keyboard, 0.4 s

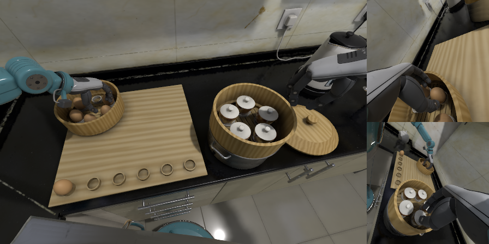R 282 283 260, 0 100 1, -88 0 47, 18, tips 15 30 124, 21 64 125, 4 63 125. L -295 442 397, 0 100 1, -52 1 -85, 48, tips 15 -15 124, 21 -78 125, 4 -78 126. Base. Head 6 54. Camera 533, 0 81 58, 100 0 0

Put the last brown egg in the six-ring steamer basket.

R> x1 L> a13 r24 s66 e10 z2
